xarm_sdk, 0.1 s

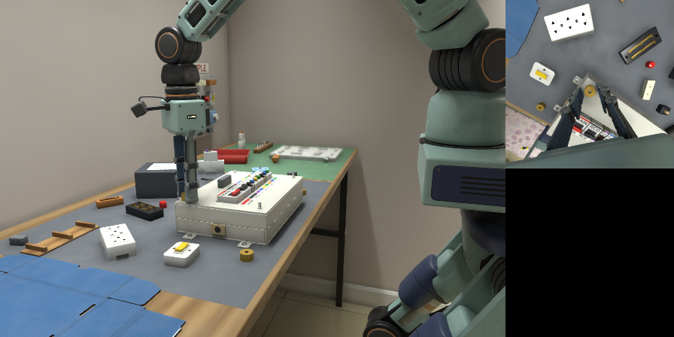R 541 153 872, 0 0 -100, 78 -62 0, 34. Base. Camera 140 797 1093, 36 -90 -23, -93 -36 -2
arm.set_servo_cartesian([540.8, 153.5, 871.9, 179.9, 0.0, 51.3])
arm.set_gripper_position(208)
base.move(0.0, 0.0, 0.0)

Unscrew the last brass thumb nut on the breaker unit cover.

arm.set_servo_cartesian([540.6, 153.7, 871.7, 179.5, 0.3, 33.3])
arm.set_gripper_position(72)
